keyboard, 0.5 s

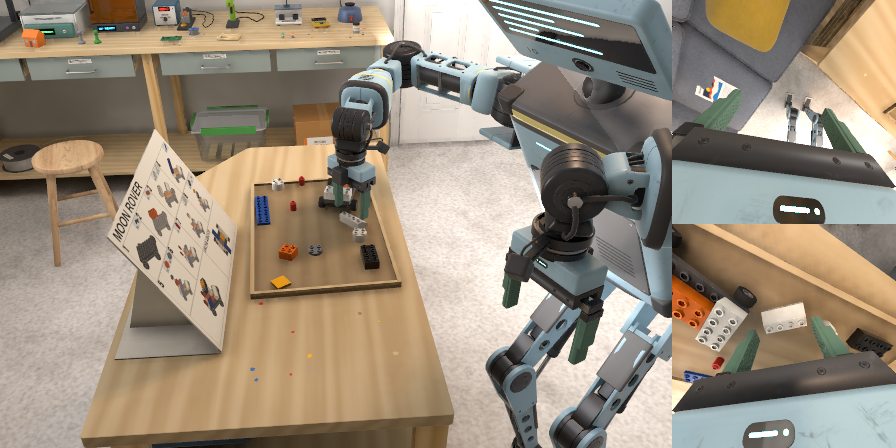R 23 753 1257, 0 100 0, 68 0 -73, 74. L 258 547 613, 0 100 0, -47 0 88, 110. Camera 1628, -1 54 84, 100 2 0

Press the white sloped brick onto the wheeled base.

R> d2 f27 s1
